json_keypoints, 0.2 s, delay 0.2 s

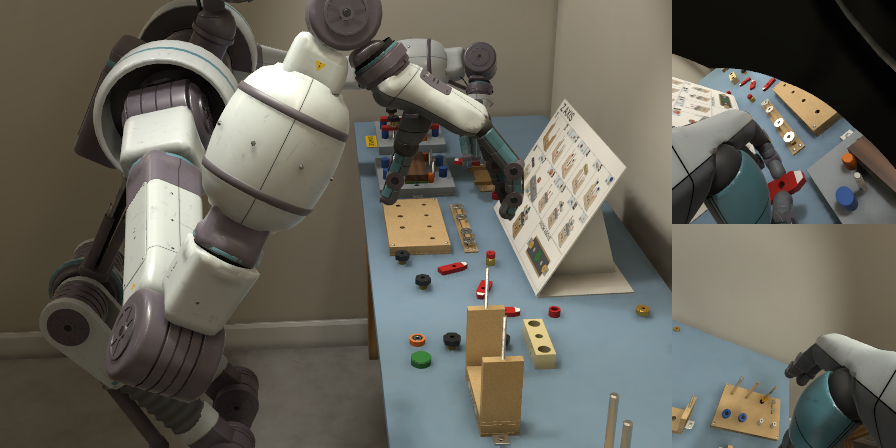R 470 -601 1256, 1 1 -100, 97 -26 1, 119, tips 21 -14 152, 30 130 154, 6 130 155. L 666 469 870, -1 1 -100, 14 99 1, 7, tips 24 -38 133, 27 -76 135, 9 -55 79. Base. Camera 331 -1613 1696, 0 91 -42, 100 -2 -3
{"right": {"points": [468.5, -602.1, 1376.1, 402.7, -583.0, 1255.5, 536.9, -619.4, 1256.7], "thumb": [21.3, -13.6, 151.9], "index": [29.9, 129.6, 153.6], "middle": [5.8, 130.3, 154.5]}, "left": {"points": [666.4, 468.0, 990.1, 667.7, 482.7, 870.3, 663.8, 456.0, 870.0], "thumb": [24.2, -38.1, 132.7], "index": [27.2, -75.7, 134.9], "middle": [9.1, -55.3, 79.1]}, "base": [0.0, 0.0, 0.000]}

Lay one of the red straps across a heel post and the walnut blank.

{"right": {"points": [468.5, -601.7, 1376.1, 402.6, -582.8, 1255.6, 536.8, -619.2, 1256.7], "thumb": [21.2, -13.5, 151.9], "index": [30.0, 129.5, 153.6], "middle": [5.7, 130.2, 154.5]}, "left": {"points": [597.6, 501.9, 1002.2, 596.6, 512.3, 882.2, 596.2, 492.3, 882.2], "thumb": [24.8, -43.1, 131.0], "index": [27.8, -70.9, 133.0], "middle": [9.2, -54.8, 79.8]}, "base": [-0.1, 0.2, 0.000]}
